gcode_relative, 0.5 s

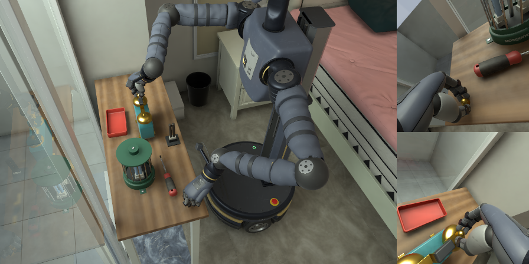R 566 -53 156, 0 0 -100, 57 -82 0, 10, tips 15 34 124, 24 58 126, 6 58 126, -10 43 56, -22 42 51. L 412 395 15, 0 0 -100, -90 -43 0, 10, tips 15 -34 125, 24 -58 125, 6 -60 126, -10 -41 59, -21 -40 54. Base. Camera 517 990 1124, -13 -63 -77, -98 18 1

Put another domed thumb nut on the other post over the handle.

T1 G91 G1 X0.0 Y0.0 Z0.0 A0.0 B0.0 C0.0 S24.8
T1 M100 (thumb) -1.1 -9.6 1.2
T1 M100 (index) 0.2 10.9 1.0
T1 M100 (middle) 0.0 10.6 1.0
T1 M100 (ring) 0.2 -2.9 3.4
T1 M100 (little) 0.0 -1.5 3.2
T2 G91 G1 X0.0 Y0.0 Z0.0 A0.0 B0.0 C0.0 S0.0
